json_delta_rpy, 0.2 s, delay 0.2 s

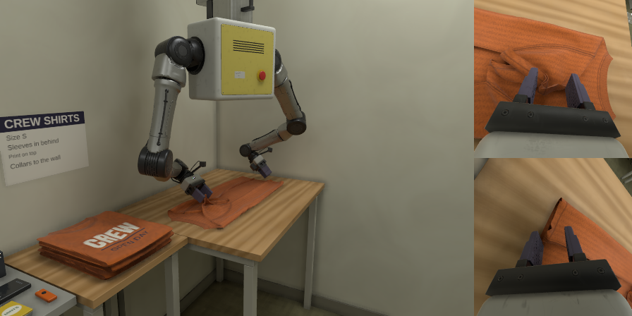R 207 -438 830, -65 -25 -71, -72 48 49, 40. L 100 68 844, -76 -29 -58, -35 94 -1, 50. Base. Camera -979 863 1302, 72 -66 -21, -67 -74 1

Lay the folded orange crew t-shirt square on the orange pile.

{"right": {"position": {"x": 2.8, "y": 2.9, "z": 9.3}, "rotation": {"roll": 2.3, "pitch": -6.2, "yaw": 0.0}}, "left": {"position": {"x": 6.4, "y": 1.0, "z": 12.0}, "rotation": {"roll": 2.2, "pitch": -6.1, "yaw": -0.1}}}
